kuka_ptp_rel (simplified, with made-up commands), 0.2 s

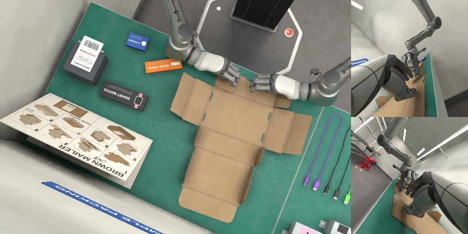R joints -1 32 -29 113 97 -49 -82, 410 -44 37, 19 65 -74, -2 75 66, 28, tips 15 29 134, 25 73 135, 6 74 135, -11 74 132. L joints -4 31 -26 115 95 -48 -82, 406 59 36, 23 -64 -74, -2 75 -66, 30, tips 15 -28 134, 25 -74 135, 6 -74 135, -11 -74 131. Torso joints 825. Base. Camera 788 -110 1414, -13 -5 -99, -34 94 0

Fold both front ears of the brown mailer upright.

R: PTP_REL {A1 0.16, A2 -0.12, A3 -0.55, A4 -0.33, A5 -0.82, A6 0.22, A7 0.29}
R: GRIP(32.0)
L: PTP_REL {A1 0.28, A2 -0.21, A3 -0.48, A4 -0.69, A5 -0.54, A6 0.06, A7 0.19}
L: GRIP(29.7)
